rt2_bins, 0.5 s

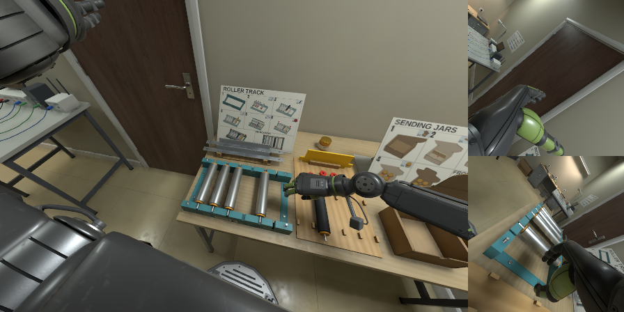R 432 -95 95, 22 17 -96, -12 98 15, 48, tips 15 16 125, 24 78 125, 6 78 126, -10 40 66, -21 39 60. L 381 342 622, 99 -15 3, -15 -99 -2, 96, tips 15 12 123, 21 -106 124, 4 -106 125, -13 -107 122, -28 -104 102. Base. Head 20 48. Camera 95 27 626, 62 23 -75, 34 -94 0

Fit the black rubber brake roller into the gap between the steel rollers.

0 135 51 117 133 135 131 129 128 128 128 128 128 128 128 128 128 128 128 128 128 128 128 128 128 128 128 128 128 0 128 128 128 128 128 128 128 128 128 128 128 128 128 128 128 128 128 128 128 128
